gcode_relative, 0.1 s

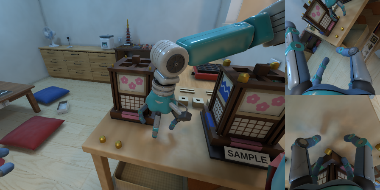R 349 -298 27, 10 -2 -99, 81 58 7, 75, tips 0 -44 123, 44 0 123, 0 44 123, -44 0 123. L 403 37 105, 17 -91 -37, -98 -19 0, 28, tips 0 21 123, 95 0 110, 0 -21 123, -92 0 112. Base. Head -41 30. Camera 145 -59 312, 66 -57 -50, -65 -76 0

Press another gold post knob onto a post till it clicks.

T1 G91 G1 X0.2 Y0.2 Z-2.3 A0.0 B0.0 C0.0 S75.6
T2 G91 G1 X0.0 Y0.0 Z0.0 A0.0 B0.0 C0.0 S27.6
